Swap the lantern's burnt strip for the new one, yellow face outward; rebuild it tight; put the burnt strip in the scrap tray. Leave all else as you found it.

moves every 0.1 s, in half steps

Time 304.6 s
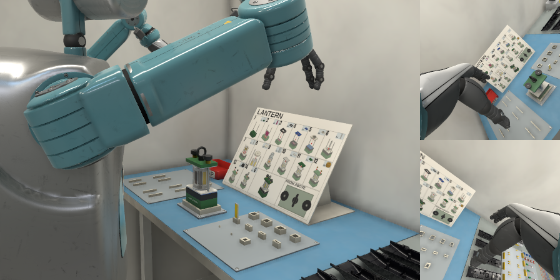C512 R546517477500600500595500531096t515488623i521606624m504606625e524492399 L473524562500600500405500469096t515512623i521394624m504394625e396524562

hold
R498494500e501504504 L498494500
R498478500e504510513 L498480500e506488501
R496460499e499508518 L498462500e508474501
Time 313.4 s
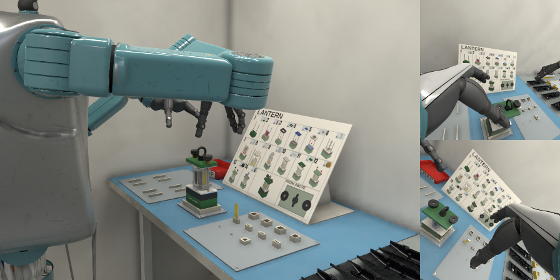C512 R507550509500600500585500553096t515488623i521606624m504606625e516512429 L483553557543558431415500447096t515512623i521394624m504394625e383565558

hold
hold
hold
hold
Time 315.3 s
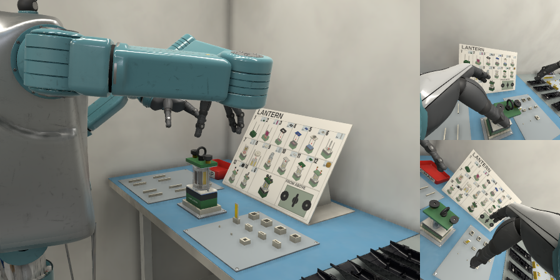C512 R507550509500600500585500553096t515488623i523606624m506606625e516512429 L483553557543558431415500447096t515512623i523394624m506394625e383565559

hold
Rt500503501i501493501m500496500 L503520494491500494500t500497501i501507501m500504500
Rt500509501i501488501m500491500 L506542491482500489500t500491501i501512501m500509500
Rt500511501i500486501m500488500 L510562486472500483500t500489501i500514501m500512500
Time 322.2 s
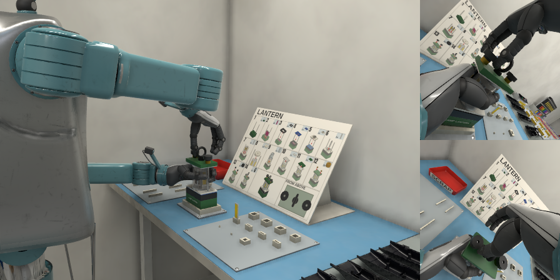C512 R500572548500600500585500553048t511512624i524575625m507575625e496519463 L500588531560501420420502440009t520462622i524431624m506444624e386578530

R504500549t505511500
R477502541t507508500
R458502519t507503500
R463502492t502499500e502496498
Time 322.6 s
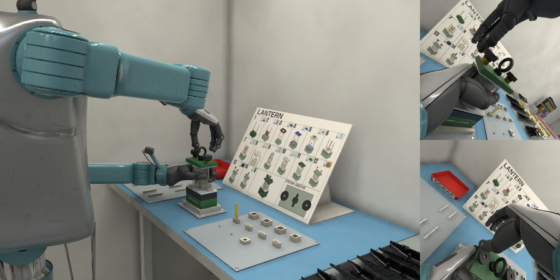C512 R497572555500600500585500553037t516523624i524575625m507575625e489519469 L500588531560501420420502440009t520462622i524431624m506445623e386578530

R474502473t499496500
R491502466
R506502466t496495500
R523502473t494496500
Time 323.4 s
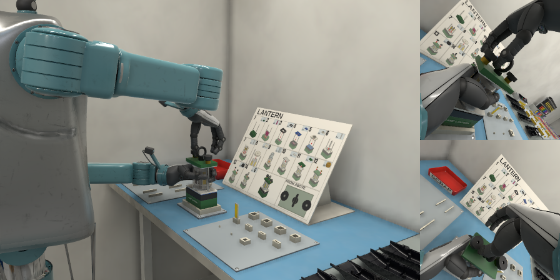C512 R500572548500600500585500553048t509512624i524575625m507575625e495518464 L500588531560501420420502440009t520462622i524431624m506445623e386578530

R504500547t503509500
R479500539t506508500
R460502522t508503500
R459502493t508499500
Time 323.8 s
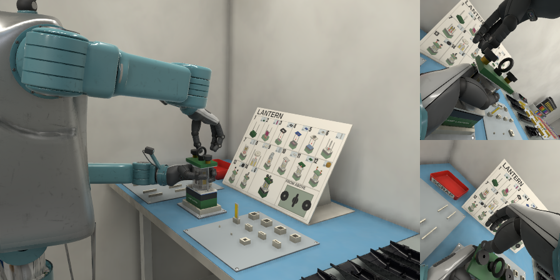C512 R499572555500600500585500553035t510525624i524575625m507575625e489518469 L500588531560501420420502440009t520462622i524432624m506445623e386578530

R468504474t506495501e519498485
R487504466t502492501
R504504466t498491501
R523502473t496492501
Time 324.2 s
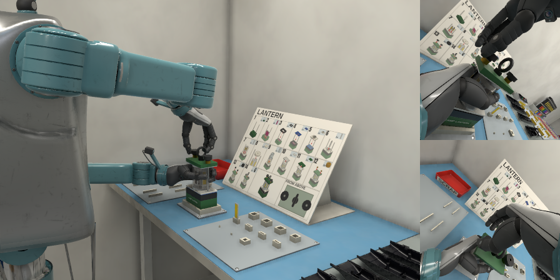C512 R493572549500600501585500553040t522520624i524575625m507575625e494518465 L500588531560501420420502440009t520462622i524431624m506445623e386578530

R539502484t493495500
R544502501t493500500
R541502519t493505500
R526500539t496510500
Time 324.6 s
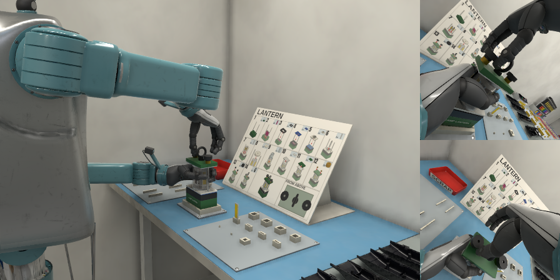C512 R499572547500600500585500553052t513508624i524575625m507575625e496518463 L500588531560501420420502440009t520462622i524431624m506445623e386578530

R506500550t501512500
R479500541t506511500
R458502521t509506500
R458502495t509500500
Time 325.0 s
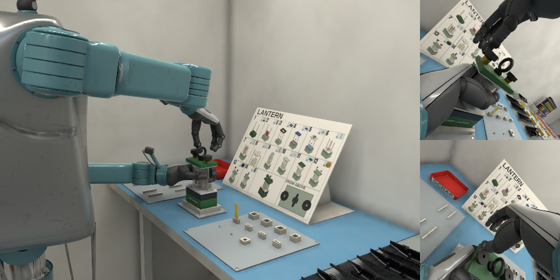C512 R497572555500600500585500553033t512527623i524575625m507575625e490518469 L500588531560501420420502440009t520462622i524432624m506445623e386578530

R468502474t506495501e519498485
R487504466t503492501
R500504465t499491501
R498502473t496491501
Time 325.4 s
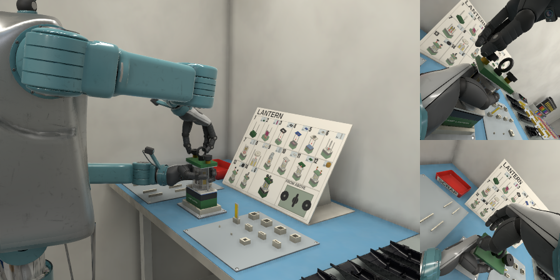C512 R492572549500600501585500553038t522522624i524575625m507575625e494518465 L500588531560501420420502440009t520462622i524431624m506445623e386578530

R491498482t493494501
R491498492t494498500
Rt497501500
hold
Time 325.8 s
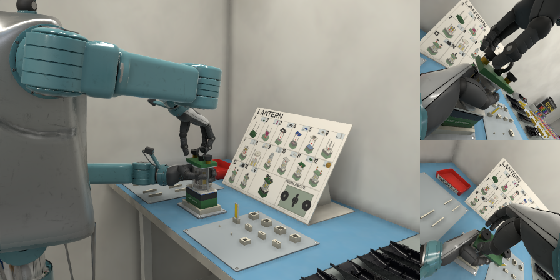C512 R491571546500600500585500553043t515517625i524575625m507575625e495518464 L500588531560501420420502440009t520462622i524431624m506445623e386578530

Rt500502500
hold
hold
R511504508
R520506511
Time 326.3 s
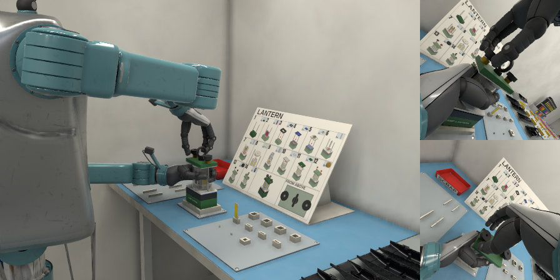C512 R492572547500600500585500553041t515518625i524575625m507575625e495518464 L500588531560501420420502440009t520462622i524431624m506445623e386578530

R531504507
R536502500
R542502505
R539502519t499508499
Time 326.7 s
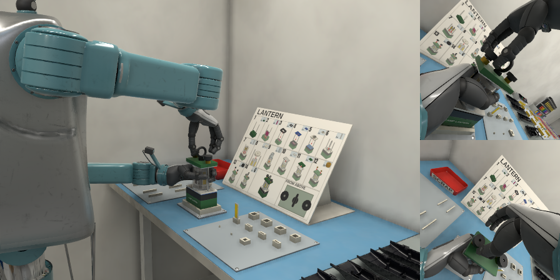C512 R499572548500600500585500553050t512510625i524575625m507575625e496518463 L500588531560501420420502440009t520462622i524431624m506445623e386578530

R526502539t502512499
R504500549t505512499
R477500541t508509500
R458502519t507503500
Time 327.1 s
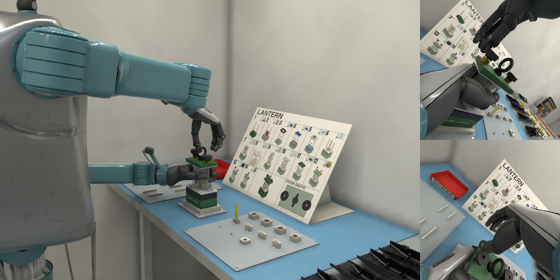C512 R498572555500600500585500553037t515523624i524575625m507575625e490518469 L500588531560501420420502440009t520462622i524431624m506445623e386578530

R463502492t502498501e502496500
R474502473t499496501
R491502466t498495501
R505502468t497495500
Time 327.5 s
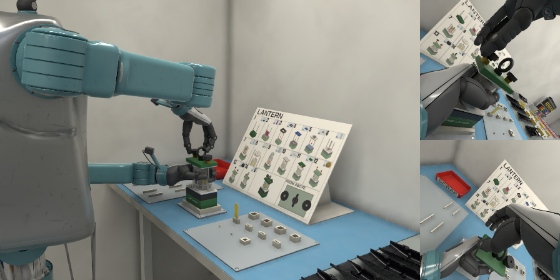C512 R492572550500600501585500553040t519520625i524575625m507575625e492518467 L500588531560501420420502440009t520462622i524431624m506445623e386578530

R523502473t495496500
R537502484
R544502501t494502499
R541502521t495506499
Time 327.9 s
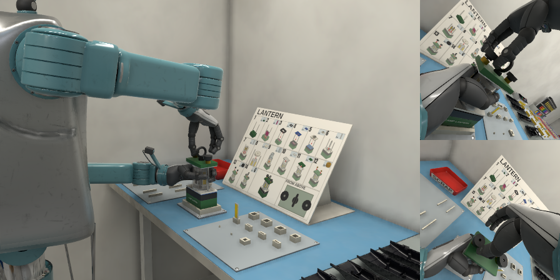C512 R498572547500600500585500553050t513510625i524575625m507575625e496518463 L500588531560501420420502440009t520462622i524431624m506445623e386578530

R526500539t499510499
R504500549t503510500
R477500541t507509500
R458502521t508504500
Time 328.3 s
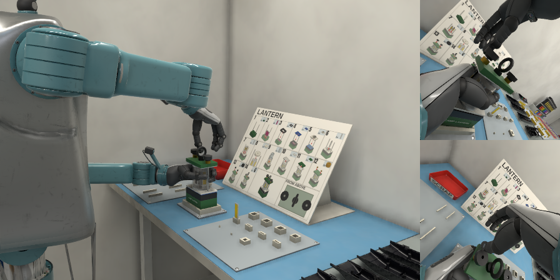C512 R498572555500600500585500553035t511525623i524575625m507575625e490518469 L500588531560501420420502440009t520462622i524431624m506445623e386578530

R459502493t507499501
R470502475t505496501e519498485
R489502466t501495501
R504502466t498493501
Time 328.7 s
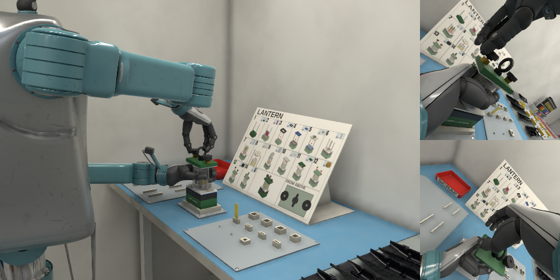C512 R492572550500600501585500553037t521523624i524575625m507575625e492518467 L500588531560501420420502440009t520462622i524431624m506445623e386578530

R522502475t495493501
R539502486t493496500
R544502501t493500500
R541502519t493506499
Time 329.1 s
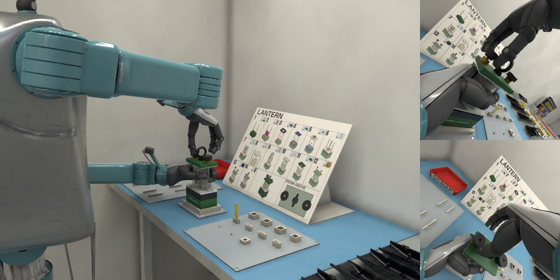C512 R499572547500600500585500553050t512510625i524575625m507575625e496518463 L500588531560501420420502440009t520462622i524431624m506445623e386578530

R526500539t498510499
R502500549t502508499
R477500539t504505500
R460502520t504501500
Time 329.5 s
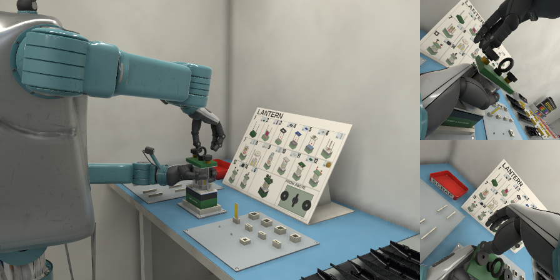C512 R498571555500600500585500553037t513523624i524575625m507575625e490518469 L500588531560501420420502440009t520462622i524431624m506445623e386578530

R463502494t503499501
R474502473t502497501e521496483
R491502466t501497501
R505502468t498497500
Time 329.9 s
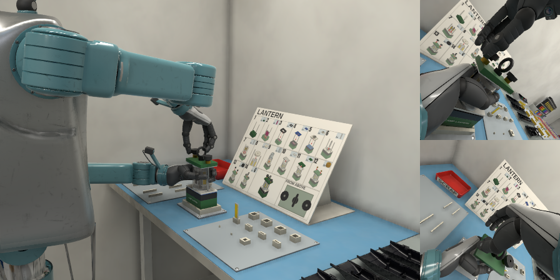C512 R492571550500600501585500553042t517518625i524575625m507575625e493517467 L500588531560501420420502440009t520462622i524431624m506445623e386578530

R522502475
R537502484
R540502492t498504500
R529500495t500505500
